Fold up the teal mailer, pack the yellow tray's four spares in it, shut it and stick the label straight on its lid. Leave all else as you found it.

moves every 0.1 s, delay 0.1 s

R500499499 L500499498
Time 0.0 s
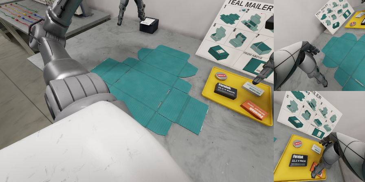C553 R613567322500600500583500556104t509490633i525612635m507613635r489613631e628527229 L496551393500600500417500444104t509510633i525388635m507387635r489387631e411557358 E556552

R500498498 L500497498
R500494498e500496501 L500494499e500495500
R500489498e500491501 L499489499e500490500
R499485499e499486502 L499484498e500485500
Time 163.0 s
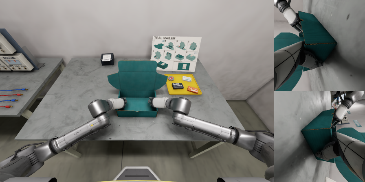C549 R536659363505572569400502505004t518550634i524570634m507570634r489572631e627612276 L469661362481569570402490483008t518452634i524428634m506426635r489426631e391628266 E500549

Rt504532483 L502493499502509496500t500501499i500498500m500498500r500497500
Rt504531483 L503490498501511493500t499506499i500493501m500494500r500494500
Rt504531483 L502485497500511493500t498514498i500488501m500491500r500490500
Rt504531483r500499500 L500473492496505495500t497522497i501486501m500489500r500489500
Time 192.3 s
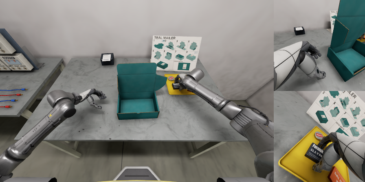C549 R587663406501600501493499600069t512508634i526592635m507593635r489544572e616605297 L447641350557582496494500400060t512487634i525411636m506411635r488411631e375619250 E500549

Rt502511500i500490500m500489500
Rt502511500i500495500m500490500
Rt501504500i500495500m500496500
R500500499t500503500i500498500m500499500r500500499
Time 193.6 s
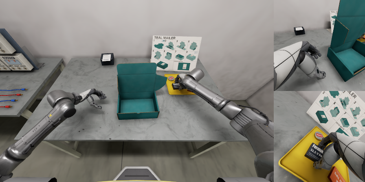C549 R586663406501600501493499600051t513516634i525583635m507583635r489544564e616605297 L447641350557582496494500400060t512487634i525411636m506411635r488411631e375619250 E500549

R500478498t501519497e507488504
R499458496t501519497r500501498
R497452483t501518497
R494461467t501518497r500501499
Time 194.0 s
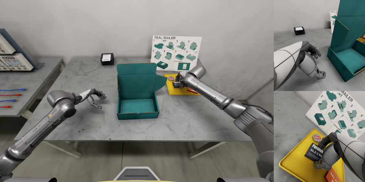C549 R586652404501600501493499600051t513516634i525583636m507583635r489545561e622600295 L446642350557582496494500400060t512487634i525411636m506411635r488411631e375619249 E500549

R492474456t501518497r499501499
R490486450t501518497
R489491447t501518497
R489492446t501518497
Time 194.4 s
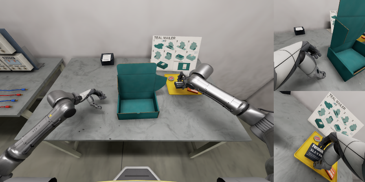C549 R582643386501600502493498600051t513516634i525583636m507583635r489546560e631600283 L446642350557582496494500400060t512487634i525411636m506411635r488411631e375619250 E500549

R486491448499501500500t501518498e515500474
R481491451t501518498
R470492459t501518497
R459492469t501519497
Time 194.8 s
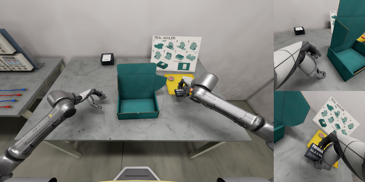C549 R575640366501600502494498600051t513516634i525583636m507583635r488546560e635602273 L446642350557582496494500400060t512487634i525411636m506411635r488411631e375619250 E500549

R451492478t501519497
R448492482t501519497i500491498
R447492484499500500500t501518497e469517527
R448492485t501518497e466516529
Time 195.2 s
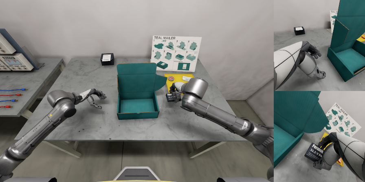C549 R555637356501600501495499600051t513516634i526583635m507583635r488546560e625610281 L447642350557582496494499400060t512487634i525411636m506411635r488411631e375619250 E500549

R448495489t501519497i499491499m499491498e461516529
R447497492t501519497e457515528
R446498495t501519497e454513527
R446499496t501518498e453511526
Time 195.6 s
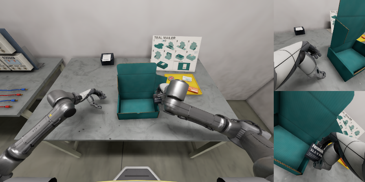C549 R533636352501600501495499600051t513516634i526583635m507583635r488546560e607616293 L447642350557582496494500400060t512487634i525411636m506411635r488411631e375619250 E500549

R447499497t501518498e452508524
R447499497t501519497e452506521
R447501497500500501500t501519497e452505518
R450506497t501519497e455504513
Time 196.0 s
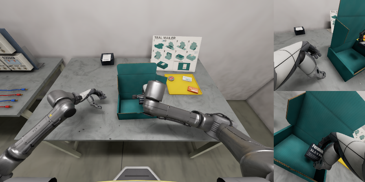C549 R510636351501600500495500600051t513516634i526583635m507583635r488546560e587619302 L447642350557582496494500400060t512487634i525411636m506411635r488411631e375619250 E500549

R463521498t501519497e470507503
R478537501t501519497e486510493
R492548502t501519497e498513486
R500549502t501519497e504512485
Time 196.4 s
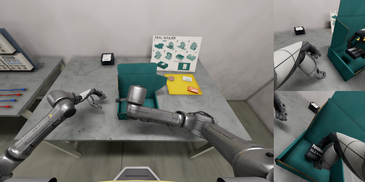C549 R496647352501600500495500600051t513516634i526583635m507583635r488546560e578623300 L447641350557582496494500400060t512487634i525411636m506411635r488411631e376619250 E500549

R502536500t501519497e505508488
R502520499t501519497
R502512499t501519497
R502511499t500514498i499493499m500493498
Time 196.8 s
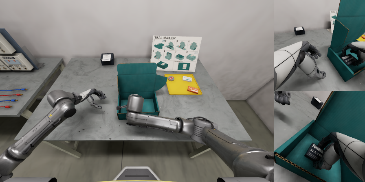C549 R495661352501600500495500600051t513516634i526583635m507583635r488546560e579626297 L447642350557582496494500400060t512487634i525411636m506411635r488411631e375619250 E500549

R502506500t500505500i500498500m500498500
Rt500499500i500501500m500501500
hold
Ri500501500m500501500
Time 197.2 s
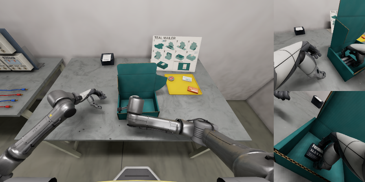C549 R495663352500600500495500600054t512514634i526584635m507584635r488546560e579626296 L447642350557582496494500400060t512487634i525411636m506411635r488411631e375619250 E500549

Rt500499500i500501500m500501500
Rt500498500i500504500m500504500
Rt499495500i500509500m500508500r500499503
Ri500509500m500508500r500499506
R501500499t499496500i500507500m500507500
Rr501499506
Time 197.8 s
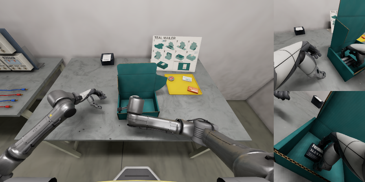C549 R495663352500600500495500600066t512509634i526592636m507591635r488545564e579626296 L447642350557582496494500400060t512487634i525411636m506411635r488411631e375619250 E500549

Rt500500499i499500500m500501500r501498506
Rt500504500i499498500m500498500
R501500499t501510500i499495500m500495500r500500501
Rt501517499i500492500m500491499r500500497
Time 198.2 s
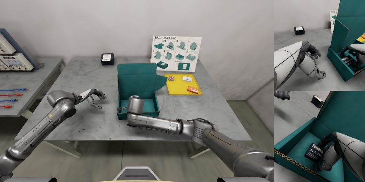C549 R496663352500600501495499600066t512511634i525593635m507593635r489543571e579626296 L447642350557582496494500400060t512487634i525411636m506411635r488411631e375619250 E500549

R501496499t501515499i500493500
R501478498t500510499i500494500m500495500r500500497
R501456497t499502500i500497500m500496500r500500497e497490514
R502444496t499497500i501500500m500499501r500500497e496486519
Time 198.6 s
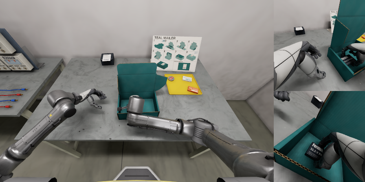C549 R496658352500600500495500600052t513519634i525587636m507587635r489544567e579625298 L447642350557582496494500400060t512487634i525411636m506411635r488411631e375619250 E500549

R506444496i500501500m500499500r500501500e497485518
R522456498r500500502e511488510
R539472500i499500500r500500503e529491501
R551486501i500499500r500499503e541493492
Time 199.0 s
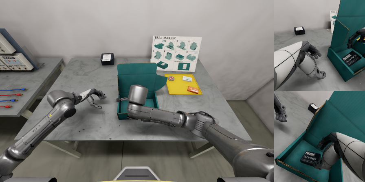C549 R502638351500600501495499600055t513516634i525588636m507586635r489544567e585620302 L447642350557582496494500400060t512487634i525411636m506411635r488411631e376619250 E500549

R556495501t500498500i500501500m500502500e547493485
R556499501t499494500i501505500m500506500r500500502e549492480
R556499501t499491500i500508500m500509500r500500502e548490478
R555499502t499493500i500506500m500506500e547488476
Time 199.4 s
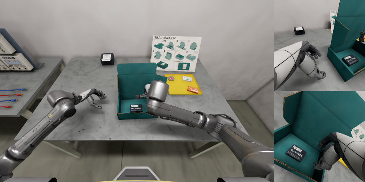C549 R524636352500600501494499600062t512512634i526591636m507590635r489543570e605617294 L447642350557582496494500400060t512487634i525411636m506411635r488411631e375619250 E500549

R556500503m500503500e545486475
R555501506500501500500e542484474
R554503509e538483475
R553504512500502500500e533482476
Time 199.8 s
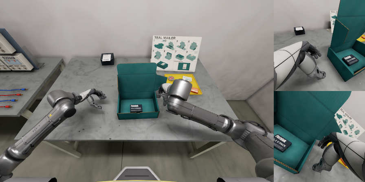C549 R547636354500600500495500600071t511507634i525595636m507594635r489543571e623610283 L447641350557582496494500400060t512487634i525411636m506411635r488411631e375619250 E500549

R553505514500503499500e529482479
R552506517
R548506520501502500500
R538505531501503500500
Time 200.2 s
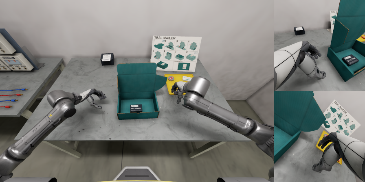C549 R569639361501600500498500600071t511507634i525595636m507595635r489543571e634603275 L447642350557582496494500400060t512487634i525411636m506411635r488411631e375619250 E500549

R526504542500503500500
R514502550500503500500
R506501553
R503502554502502499500
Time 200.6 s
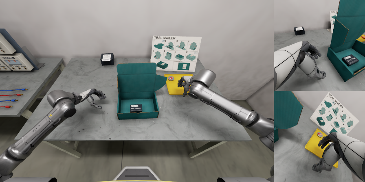C549 R580641380500600499502501600071t511507634i525595636m507595635r489543571e630601285 L446642350557582496494500400060t512487634i525411636m506411635r488411631e375619250 E500549

R503501554502502499500e474495538
R502501554501502500500e472493539
R500501554501502500500e468493539
R495503553502503500500e462493540
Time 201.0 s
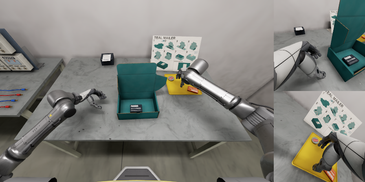C549 R581642403500600499504501600071t511507634i525595636m507595635r489543571e618598301 L446641350557582496494500400060t512487634i525411636m506411635r488411631e375619250 E500549

R491504552502503499500
R490510548
R490515540502501499500
R493511523
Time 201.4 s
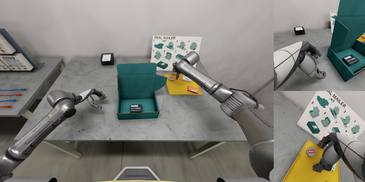C549 R579646424500600499507501600072t511507634i525595636m507595635r489543571e601594315 L447642350557582496494500400060t512487634i525411636m506411635r488411631e375619249 E500549

R496503507
R498499499
hold
hold
